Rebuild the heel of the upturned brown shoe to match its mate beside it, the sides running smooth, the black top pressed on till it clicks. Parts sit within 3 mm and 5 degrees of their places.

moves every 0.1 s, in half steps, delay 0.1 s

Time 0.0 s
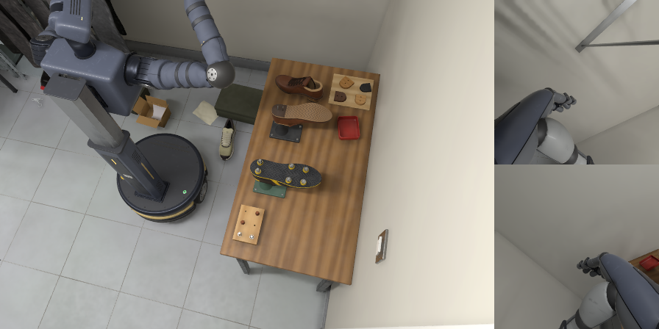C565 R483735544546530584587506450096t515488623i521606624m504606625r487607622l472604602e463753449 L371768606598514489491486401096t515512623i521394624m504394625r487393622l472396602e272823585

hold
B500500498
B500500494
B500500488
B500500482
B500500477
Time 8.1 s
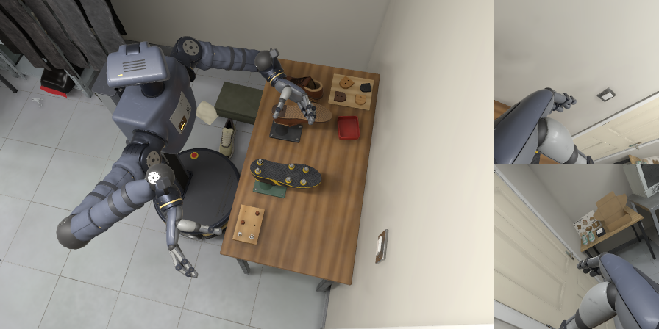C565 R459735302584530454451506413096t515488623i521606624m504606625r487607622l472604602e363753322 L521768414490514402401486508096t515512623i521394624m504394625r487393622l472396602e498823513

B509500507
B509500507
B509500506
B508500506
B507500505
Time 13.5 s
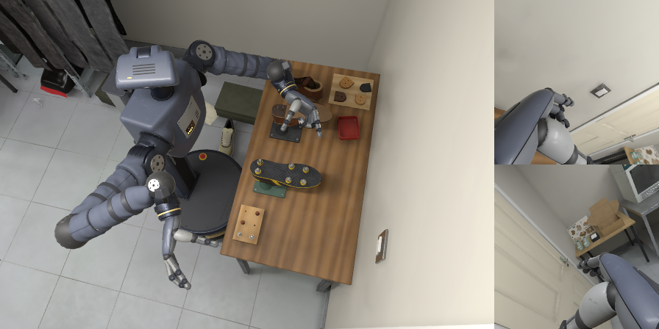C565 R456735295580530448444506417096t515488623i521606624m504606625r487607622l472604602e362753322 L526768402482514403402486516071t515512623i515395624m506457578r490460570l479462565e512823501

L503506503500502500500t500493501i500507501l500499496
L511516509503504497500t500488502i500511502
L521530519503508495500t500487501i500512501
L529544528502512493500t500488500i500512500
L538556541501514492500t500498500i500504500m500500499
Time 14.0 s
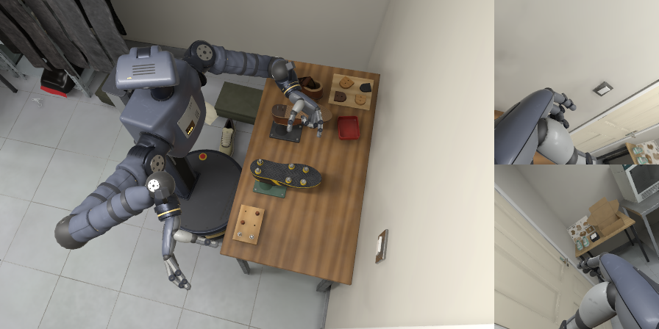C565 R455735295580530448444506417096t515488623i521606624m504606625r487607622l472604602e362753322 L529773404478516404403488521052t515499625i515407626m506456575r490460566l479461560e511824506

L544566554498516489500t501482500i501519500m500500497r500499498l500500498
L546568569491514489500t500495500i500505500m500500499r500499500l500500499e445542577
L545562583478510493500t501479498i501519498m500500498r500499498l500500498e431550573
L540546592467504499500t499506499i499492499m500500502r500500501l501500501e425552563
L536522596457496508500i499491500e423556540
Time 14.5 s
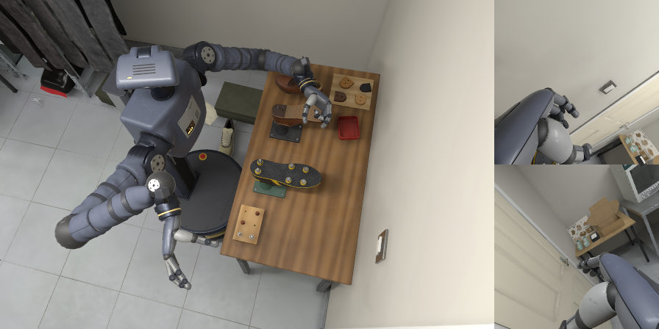C565 R456735295580530448444506417096t515488623i521606624m504606625r487607622l472604602e362753322 L541790423468508406405499532024t516481624i516427625m506456572r490459565l478461558e497835525

L530500596450492519500l500500501e428558517
L526482588448492529500
L523470578446496536500i500499500
L523464570446498541500
L525462566447500543500
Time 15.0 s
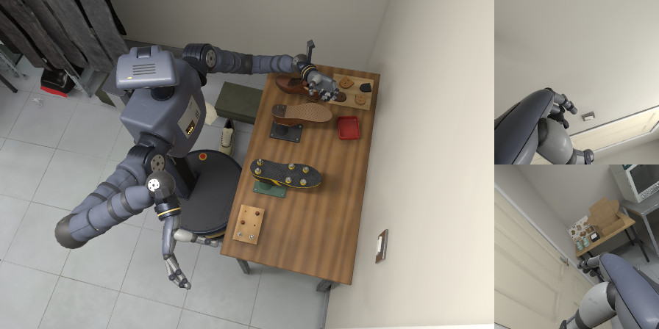C565 R456735295580530448444506417096t515488623i521606624m504606625r487607622l472604602e362753322 L549785447479457412405490528042t515493624i515414625m506456575r490460566l478461559e480848530

L525464563447504546500
L527470559446506547500
L530476556447506549500
L534482555450508549500
L536490554448508547500
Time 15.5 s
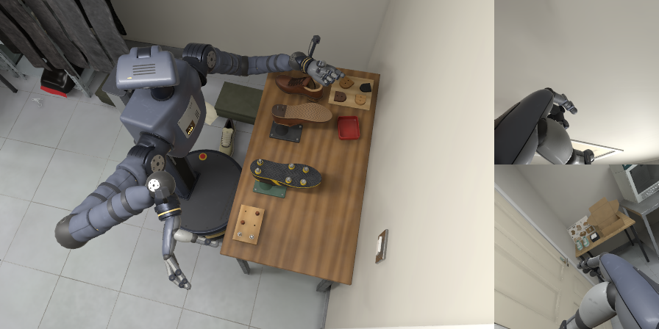C565 R456735295580530448444506417096t515488623i521606624m504606625r487607622l472604602e362753322 L558775466506417445416466543043t515493624i515414625m506456575r490460566l478461559e474851531

L539498551447508549500
L541506547448510550500
L541512544448510550500
L541520544447508549500
L542528543447506549500
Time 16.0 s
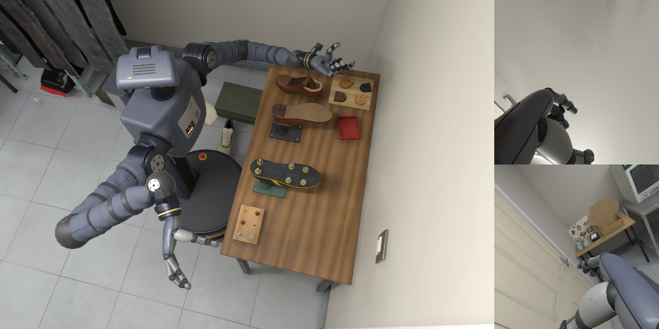C565 R456735295580530448444506417096t515488623i521606624m504606625r487607622l472604602e362753322 L570776481544411488439460568043t515493624i515414625m506456575r490460566l478461559e475841545

L543536540448506550500
L541542538448504547500
L541548538448502547500
L538556538448500547500
L536560538451496548500
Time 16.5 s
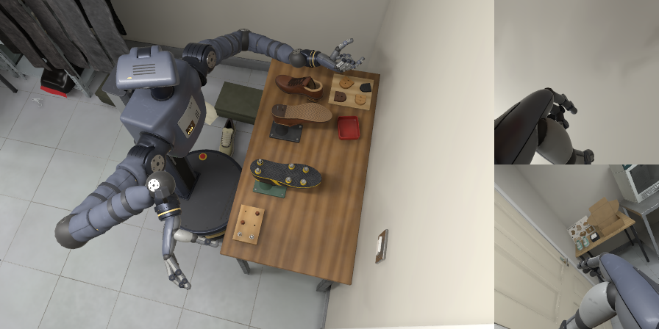C565 R456735295580530448444506417096t515488623i521606624m504606625r487607622l472604602e362753322 L583788493579443523457476587043t515493624i515414625m506456575r490460566l478461559e476832551

L534566536451494548500
L531568536453490546500e509494498
L528572539454488545500e507498496
L526576539456486546500e509494498
L523580541458484547500
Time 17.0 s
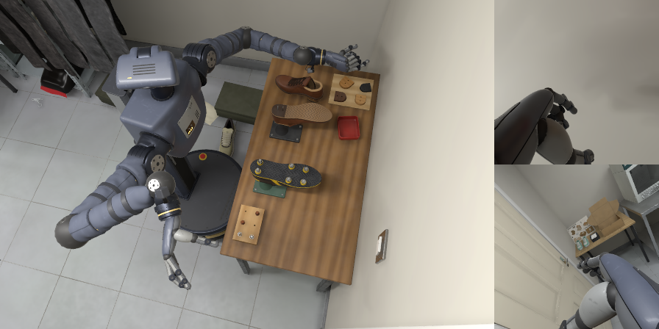C565 R456735295580530448444506417096t515488623i521606624m504606625r487607622l472604602e362753322 L593810505589497545455499589043t515493624i515414625m506456575r490460566l478461559e478829552

L520582541460484545500
L515586542461482547500
L512588545464480547500
L510590545467482547500
L505594543468484546500
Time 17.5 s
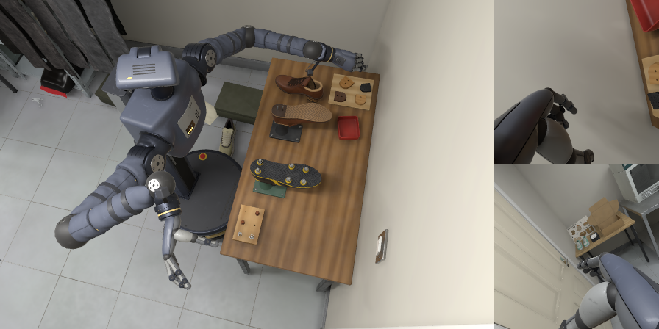C565 R456735295580530448444506417096t515488623i521606624m504606625r487607622l472604602e362753322 L596836517570551550439507579043t515493624i515414625m506456575r490460566l478461559e481827551

L501594541468486546500
L498598534470490547500
L494596526470496545500
L487588516470500539500
L487570506474502531500
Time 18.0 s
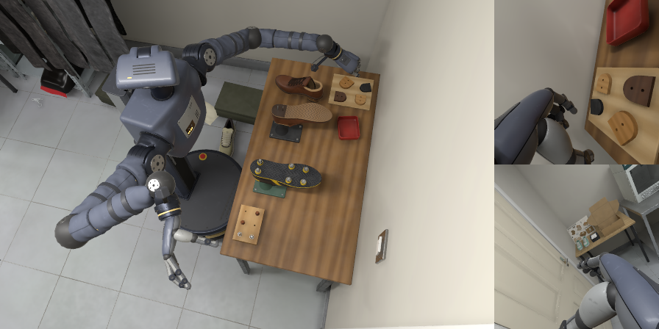C565 R456735295580530448444506417096t515488623i521606624m504606625r487607622l472604602e362753322 L594863526535587534430500572043t515493624i515414625m506456575r490460566l478461559e486826548

L489552499479502521500
L492534497485502513500
L496514498
hold
hold
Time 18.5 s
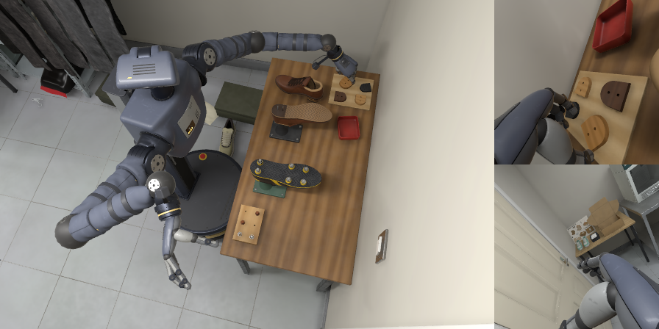C565 R456735295580530448444506417096t515488623i521606624m504606625r487607622l472604602e362753322 L592874525522595521431500573043t515493624i515414625m506456575r490460566l478461559e488828544

hold
L504512505
L508526509
L509530508
L508528506
L503524503
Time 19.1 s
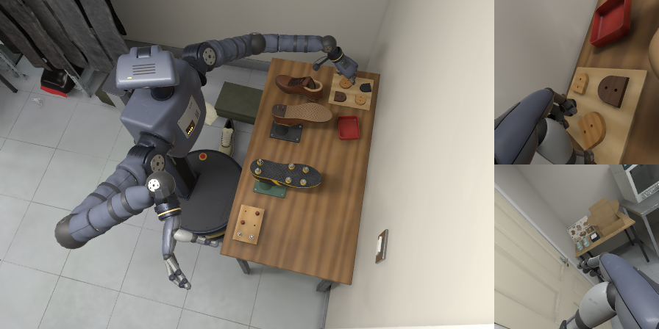C565 R456735295580530448444506417096t515488623i521606624m504606625r487607622l472604602e362753322 L593878526522595521431500573043t515493624i515414625m506456575r490460566l478461559e489829542

L501520502
L501516502
L500510500
L500506500
hold
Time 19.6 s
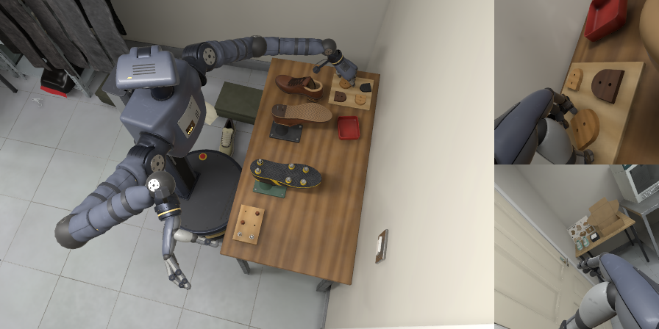C565 R456735295580530448444506417096t515488623i521606624m504606625r487607622l472604602e362753322 L594883527523595521431500573043t515493624i515414625m506456575r490460566l478461559e490831540

hold
hold
Lt500494500i500505500
hold
Lt500495500i500505500
Lt500496500i500505500
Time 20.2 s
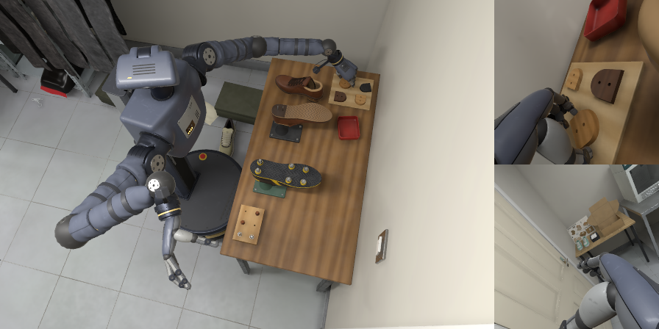C565 R456735295580530448444506417096t515488623i521606624m504606625r487607622l472604602e362753322 L594884527523595521431500573036t515488624i515418625m506456575r490460566l478461559e490831540

Lt500496500i500505500
Li500505500
Lt501498500i501503500m500500499
Lt501496500i501505500m500500497r500500497l501500498
L498498501
L498490501t500495500i500506500m500500497r500500497l501500497
L499478498t500494500m500500497r500500497
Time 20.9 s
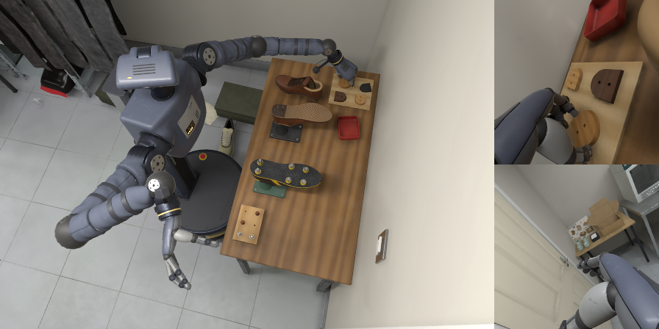C565 R456735295580530448444506417096t515488623i521606624m504606625r487607622l472604602e362753322 L593883527523595521431500573033t515487624i515421626m506456572r490460564l479461558e490831540

L497464497
L493444495500504500500i501505499m500500497r500499498l500499498
L487424491500508500500
L477410480498512501500
L464404470498516501500
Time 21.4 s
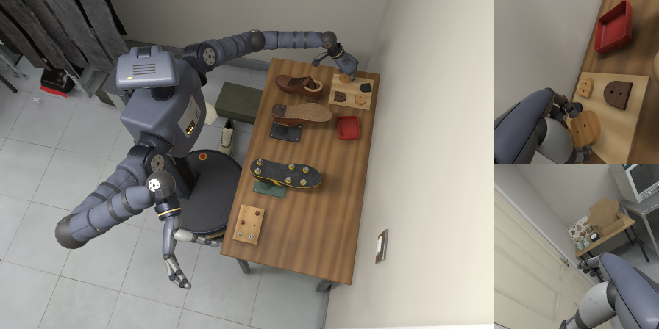C565 R456735295580530448444506417096t515488623i521606624m504606625r487607622l472604602e362753322 L591869525524595520434500575032t515486625i515421625m506456568r490459561l479460555e489827545

L452406462500520500500
L442414455501522502500
L436422447500524503500
L431430441498526501500
L425438438498526501500
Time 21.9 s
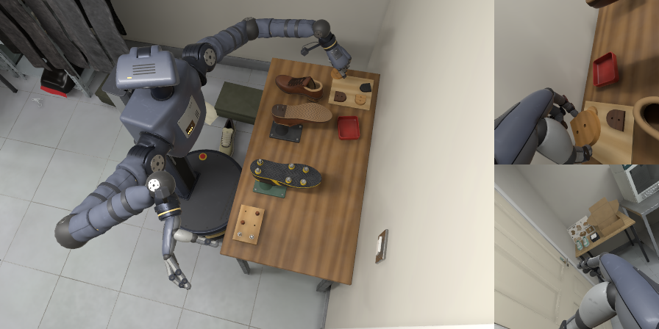C565 R456735295580530448444506417096t515488623i521606624m504606625r487607622l472604602e362753322 L577845513527595516451500587032t515486625i515421625m506456567r490459561l479460555e484819554

L421444436498526501500
L420450435498528501500
L417458432498528501500
L416464430498528501500
L416468430500528503500
